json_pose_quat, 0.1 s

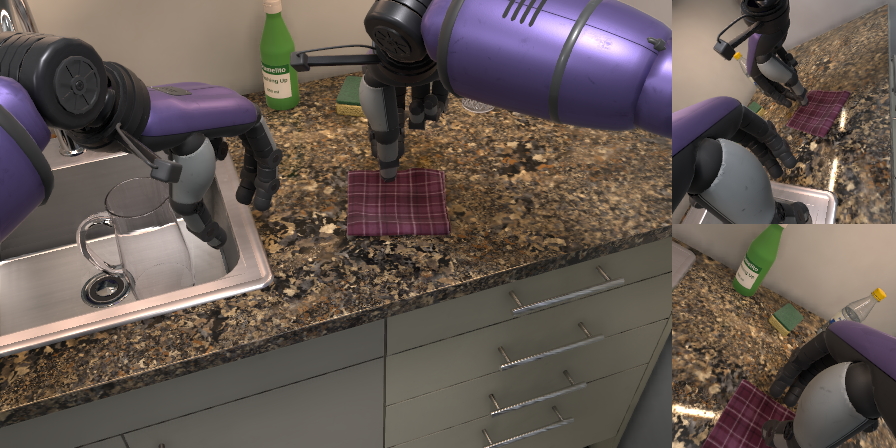R 950 -37 69, -5 -1 -100, 97 -25 -4, 36, tips 26 51 218, 42 113 219, 11 113 219, -17 71 116, -37 68 104. L 805 217 130, 7 -6 -100, -71 70 -9, 54, tips 27 -42 217, 41 -122 219, 11 -122 219, -17 -70 115, -38 -68 104. Camera 113 202 713, 73 -13 -67, -21 -98 -4
{"right": {"position": [0.950, -0.037, 0.069], "rotation": [0.010, -0.790, -0.613, 0.021], "gripper": 0.036, "thumb": [0.026, 0.051, 0.218], "index": [0.042, 0.113, 0.219], "middle": [0.011, 0.113, 0.219], "ring": [-0.017, 0.071, 0.116], "little": [-0.037, 0.068, 0.104]}, "left": {"position": [0.805, 0.217, 0.130], "rotation": [0.019, -0.385, 0.922, -0.043], "gripper": 0.054, "thumb": [0.027, -0.042, 0.217], "index": [0.041, -0.122, 0.219], "middle": [0.011, -0.122, 0.219], "ring": [-0.017, -0.070, 0.115], "little": [-0.038, -0.068, 0.104]}}

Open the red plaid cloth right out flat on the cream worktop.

{"right": {"position": [0.949, -0.038, 0.070], "rotation": [0.009, -0.790, -0.613, 0.005], "index": [0.041, 0.112, 0.219], "ring": [-0.017, 0.070, 0.115], "little": [-0.037, 0.068, 0.105]}, "left": {"position": [0.803, 0.215, 0.131], "rotation": [0.019, -0.387, 0.921, -0.041], "little": [-0.037, -0.069, 0.104]}}
